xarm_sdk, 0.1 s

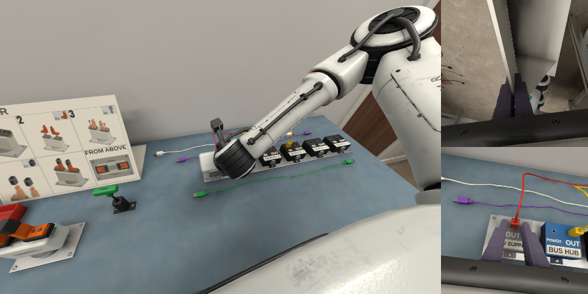R 473 -134 919, 65 -7 -76, -11 -99 0, 28. L 18 616 809, -21 -49 -85, 96 5 -27, 3. Base. Head -20 46. Camera 146 -27 1333, 65 -24 -72, -34 -94 0
right.set_servo_cartesian([473.0, -134.5, 918.9, -179.9, -40.8, -6.6])
right.set_gripper_position(185)
left.set_servo_cartesian([17.9, 616.2, 809.0, -162.3, 27.4, 101.1])
left.set_gripper_position(18)
base.move(0.0, 0.0, 0.0)
head.move(-20.1, 45.9)

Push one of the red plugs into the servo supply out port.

right.set_servo_cartesian([462.5, -136.0, 935.1, -181.1, -40.3, -4.8])
left.set_servo_cartesian([18.0, 616.2, 809.6, -162.3, 27.4, 101.1])
left.set_gripper_position(3)
head.move(-20.0, 45.8)
